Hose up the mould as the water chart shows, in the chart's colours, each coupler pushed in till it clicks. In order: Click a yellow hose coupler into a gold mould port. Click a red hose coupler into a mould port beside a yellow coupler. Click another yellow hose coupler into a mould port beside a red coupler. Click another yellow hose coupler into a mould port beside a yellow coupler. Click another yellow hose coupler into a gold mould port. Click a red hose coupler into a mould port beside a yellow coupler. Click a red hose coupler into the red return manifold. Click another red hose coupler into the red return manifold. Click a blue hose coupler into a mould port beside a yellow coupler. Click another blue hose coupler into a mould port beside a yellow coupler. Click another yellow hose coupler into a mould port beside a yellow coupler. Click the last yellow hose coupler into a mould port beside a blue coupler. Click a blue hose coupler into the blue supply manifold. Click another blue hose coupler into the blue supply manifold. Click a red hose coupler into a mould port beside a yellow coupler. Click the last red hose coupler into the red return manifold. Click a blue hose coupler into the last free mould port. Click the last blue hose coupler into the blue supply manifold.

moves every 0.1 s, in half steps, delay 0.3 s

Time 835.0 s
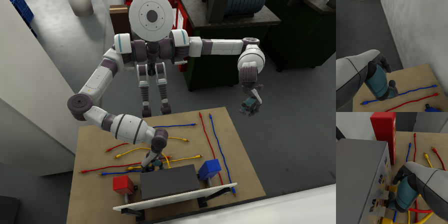C556 R489750309537582457408537491016t524533633i525584635m509554593e392674375 L621695379472578444411457484016t524468633i526416635m509446593e649669508

R485470524 L430538495502478490500
R475458536 L406550492503470486500
R463452546 L392556492505464485500e480498368
R441448544500498500500 L382562490507462485500e467500343
R420450534 L380562487509462485500e450478332
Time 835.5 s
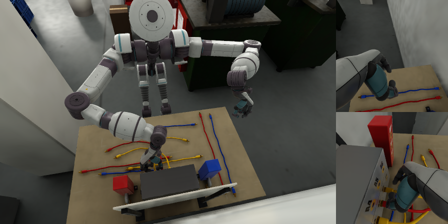C556 R487745313537582457408537491016t524533633i525584635m509554593e389673376 L610701378484580442412462473016t524468633i526416635m509446593e649670500

R397458519500498498500 L382562488509462485500e436454331
R385460505 L387556487509464485500e421432334
R374466497500498498500 L388558491511464486500
R373464494 L388560491513462486500
R371464494500498498500 L388560489512460488500
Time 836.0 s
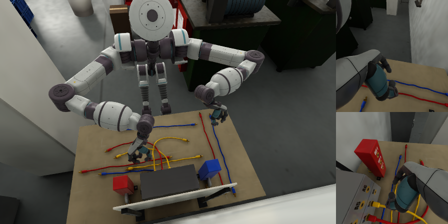C556 R468732322539581457408538490016t524533633i525584635m509554593e370666384 L582717375512583446422474443016t524468633i526416635m509446593e640666463

R373466494498498498500e405494582 L388560487514462490500e375476366
R375472495498498498500e413496585 L388560487514464492500e364466381
R376474497e421502585 L390558487513464494500e355462393
R372476496500498498500e424506587 L396558488511464494500e356462410
R369480493498498498500e430510589 L408564489511468496500e364476425
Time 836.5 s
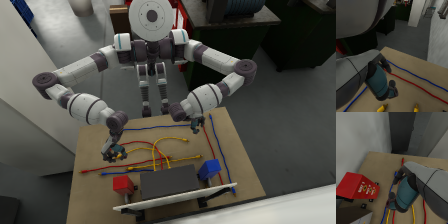C556 R435724320541580457409540488016t524533633i525584635m509554593e344664402 L555733374536585462443488419016t524468633i526416635m509446593e613655425

R367480493498498498500e436512590 L427564490511474498500e396500446
R367482495e447514588 L451560493508482501500e436528463
R377480495498498500500e453512579 L474550497504490503500
R393484496498498500500 L492536500
R415486496 L498520500
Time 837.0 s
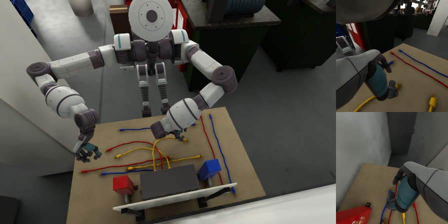C556 R402718318543579457410542486016t524533633i525584635m509554593e325666425 L532749372548586483467499406016t524468633i526416635m509446593e578648403

R439492499500500500500 L500510500
R466496498
R486498499500500500500
hold
hold
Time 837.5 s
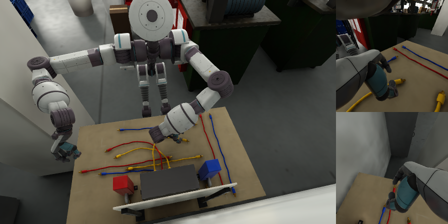C556 R379715318545579457411542484016t524533633i525584635m509554593e317669440 L530755372548586485470500405016t524468633i526416635m509446593e574654400

hold
L507506497500502500500
L515516495500504500500
L526528491500506500500
L532538490500506500500
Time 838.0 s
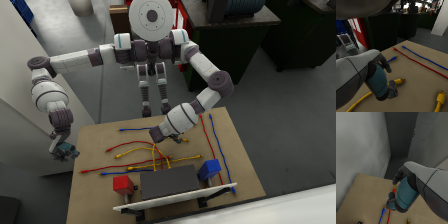C556 R378715318545579457411542484016t524533633i525584635m509554593e316669441 L530756372548587485470500405016t524468633i526416635m509446593e574654400

L526542493
L515540495500502500500
L505528497
L500520500
hold
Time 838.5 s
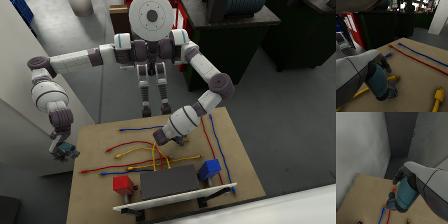C556 R379715318545579457411542484016t524533633i525584635m509554593e316669441 L536764370547587483466500406016t524468633i526416635m509446593e576658400

R500500500 Lt499500501
hold
Lt498500501
hold
hold
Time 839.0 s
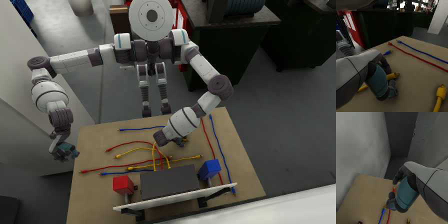C556 R378714318545579457411542484016t524533633i525584635m509554593e316669441 L536767370547587482466499406016t526468633i526417635m509446593e576661400

L497502504t498498500i500501500
L493498507t498495500i500504500
Li500505500
Lt499497500i500505500
Li500505500
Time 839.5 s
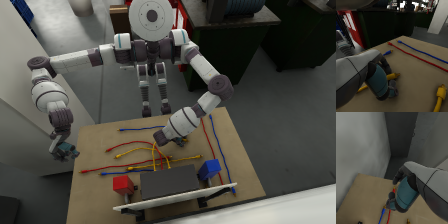C556 R378715318545579457411542484016t524533633i525584635m509554593e316669441 L535767370547587482466499406015t525467633i526417635m509446593e576661400

Lt500499500i500505500
Lt500498500i500505500
Lt500497500i500505500
Lt500496500i500505500
Lt500498499i500503499m500500499
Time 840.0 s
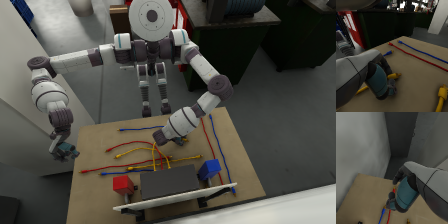C556 R378715317545579457411542484016t524533633i525584635m509554593e316669441 L535767371547587483466500406006t524462633i527425635m509446593e576661400

L500500500t501490495i502509494m500500497
L500498500t502483491i503516490m500501496
L500492500t502486493i503513492m500500496
L500482500t502490496i502510495m500500496
L500466500t501492498i501508497m500500496
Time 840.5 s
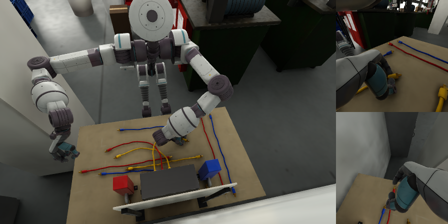C556 R378715317545579457411542484016t524533633i525584635m509554593e316669441 L535766371547587483466500406002t524459632i527429635m509446591e576660400

L498448498500502500500m500500496
L494436491498508502500m500500496
L489432482493518503500e500446510
L482442468491530506500t502492497i502509495m500500496e494446509
L476456455488542508500
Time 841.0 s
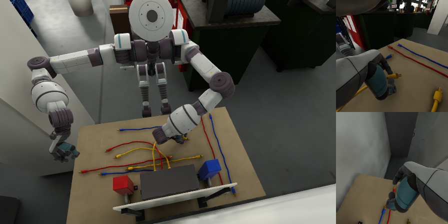C556 R378715317545579457411542484016t524533633i525584635m509554593e316669441 L535760370547587482465500406001t523459632i527429635m509446585e577656401

L472472444486550512500
L470480435483556515500t502490496i502511494m500499498
L470484433484560519500t502488495i502512493
L470486431488560522500t503486494i503514492m500499499
L472488432490558522500t503484493i503516491e538486524
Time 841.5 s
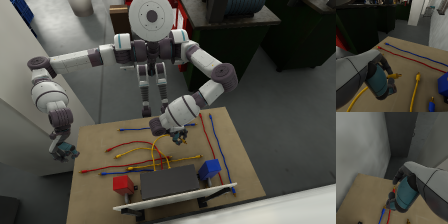C556 R378715317545579457411542484016t524533633i525584635m509554593e316669441 L528746358530586460437487424001t524459633i527429635m509446580e577645403

L474494432492554521500t503482491i502517489e539496522
L483506430493542517500t503481490i500518488e530508514
L493520431495530513500t504479489i499520488e521518506
L500528435496518509500
L505530440
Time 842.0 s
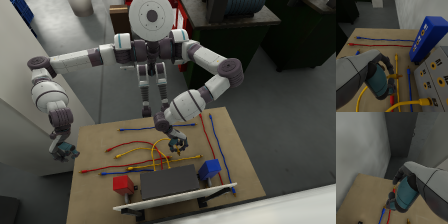C556 R378714318545579457411542484016t524533633i525584635m509554593e316669441 L519743340491584446412468464001t523459633i532430635m509445579e584641408

L507526452500504502500
L507520463
L506510477
L505504487t505480490i502518489m500499500
Lt504484493i501514492m500499499
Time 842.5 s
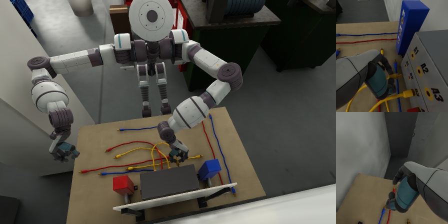C556 R378715317545579457411542484016t524533633i525584635m509554593e316669441 L519749326481582447410463475001t523459633i529430636m509445579e585647407

Lt504488495i501511494m500499498
L500500500498500500500t503490496i501509495m500500499
hold
Lm500500501
L498500500
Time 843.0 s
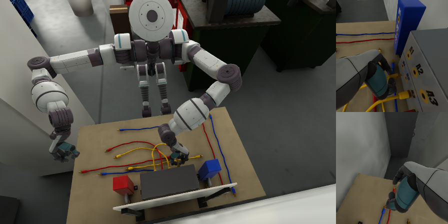C556 R378715317545579457411542484016t524533633i525584635m509554593e316669441 L520750323481582446410463475002t524459633i527430636m509444577e585648406

L491498496504506501500
L481496492508512501500
L485496493
L492498499
hold
hold
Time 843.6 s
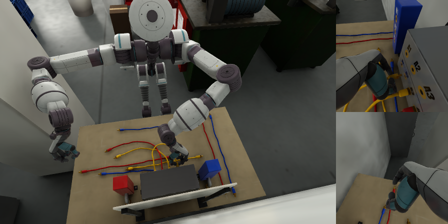C556 R378715317545579457411542484016t524533633i525584635m509554593e316669441 L518750322479583449410463478002t524459633i527429636m509444578e584648406

R500500500 L501500496498500500500
L501498492496500499500
L502498490
L502500490
L501502492
